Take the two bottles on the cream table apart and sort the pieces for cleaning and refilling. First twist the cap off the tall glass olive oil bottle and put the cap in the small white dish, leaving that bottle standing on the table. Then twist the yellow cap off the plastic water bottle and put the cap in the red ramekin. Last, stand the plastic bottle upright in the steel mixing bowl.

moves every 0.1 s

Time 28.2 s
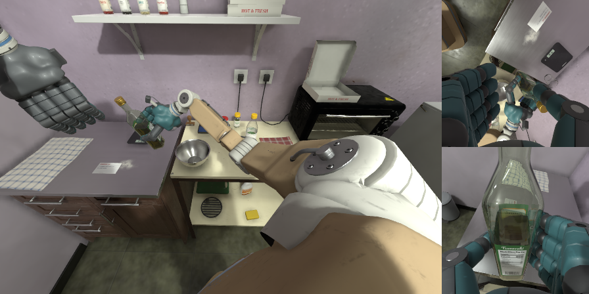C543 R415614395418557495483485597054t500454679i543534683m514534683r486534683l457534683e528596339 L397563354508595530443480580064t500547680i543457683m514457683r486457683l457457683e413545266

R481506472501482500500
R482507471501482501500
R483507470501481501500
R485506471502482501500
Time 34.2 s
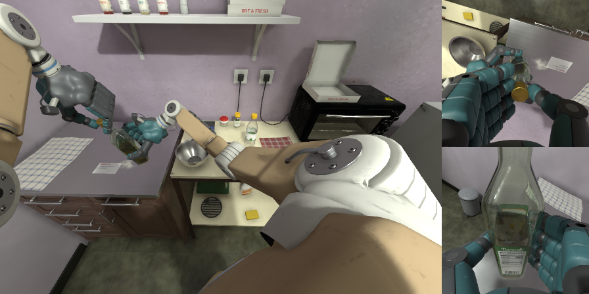C543 R403620374419552472456477587054t500453680i543534683m514534683r486534683l457534683e516597334 L403577362509596528406517472021t500535680i543489683m514489683r486489683l457489683e420546270

R500497498501504501500 L499497498498466490500
R501497498501504501500 L499497498498466490500
R501497497501503501500 L499498498497466490500
R501496497501503501500 L500497497497467490500
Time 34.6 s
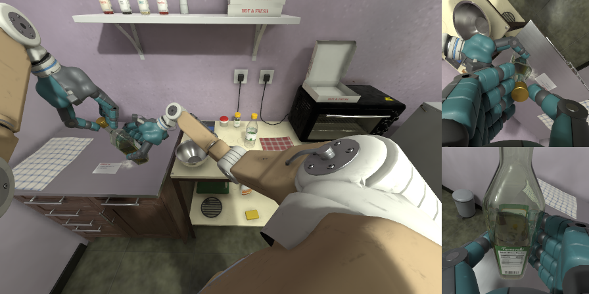C543 R403621374417551476460477589054t500454680i543534683m514534683r486534683l457534683e518600332 L403576364509596528430526433021t500535680i543489683m514489683r486489683l457489683e420543270

R501496498501504501500 L500497496497466490500
R501497497501504501500 L499498496497466490500
R501497497502504501500 L499498496497466490500
R501497498501504501500 L499498494497466490500
